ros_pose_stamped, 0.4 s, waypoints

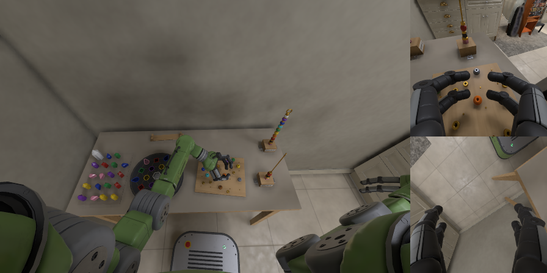R 300 -634 219, 0 0 -100, 51 86 0, 126, tips 18 -74 147, 18 74 147, -18 74 147, -18 -74 147. L 427 -94 71, -24 -81 -53, -96 29 0, 28, tips 18 22 131, 18 -22 131, -18 -22 131, -18 22 131. Base. Camera 105 2 812, 58 4 -81, 6 -100 0
right_pose: {position: {x: 0.2997, y: -0.6337, z: 0.2192}, orientation: {x: -0.266, y: -0.964, z: 0.000, w: 0.001}}
right_gripper: {position: 0.1261}
right_thumb: {thumb_x: 0.0184, thumb_y: -0.0738, thumb_z: 0.1467}
right_index: {index_x: 0.0184, index_y: 0.0737, index_z: 0.1467}
right_middle: {middle_x: -0.0184, middle_y: 0.0737, middle_z: 0.1467}
right_ring: {ring_x: -0.0184, ring_y: -0.0737, ring_z: 0.1467}
left_pose: {position: {x: 0.4273, y: -0.0941, z: 0.0715}, orientation: {x: 0.521, y: -0.703, z: 0.290, w: 0.388}}
left_gripper: {position: 0.0275}
left_thumb: {thumb_x: 0.0183, thumb_y: 0.0217, thumb_z: 0.1306}
left_index: {index_x: 0.0184, index_y: -0.0218, index_z: 0.1310}
left_middle: {middle_x: -0.0184, middle_y: -0.0219, middle_z: 0.1310}
left_ring: {ring_x: -0.0184, ring_y: 0.0218, ring_z: 0.1306}
base: {forward: 0.0000, left: 0.0000, turn_left: 0.000}

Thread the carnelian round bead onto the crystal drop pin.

right_pose: {position: {x: 0.2998, y: -0.6337, z: 0.2193}, orientation: {x: -0.266, y: -0.964, z: 0.000, w: 0.001}}
left_pose: {position: {x: 0.4273, y: -0.0941, z: 0.0293}, orientation: {x: 0.521, y: -0.703, z: 0.289, w: 0.388}}
left_gripper: {position: 0.0271}
left_thumb: {thumb_x: 0.0183, thumb_y: 0.0218, thumb_z: 0.1310}
left_index: {index_x: 0.0184, index_y: -0.0219, index_z: 0.1309}
left_middle: {middle_x: -0.0184, middle_y: -0.0220, middle_z: 0.1309}
left_ring: {ring_x: -0.0184, ring_y: 0.0218, ring_z: 0.1305}
base: {forward: -0.0001, left: 0.0000, turn_left: 0.000}
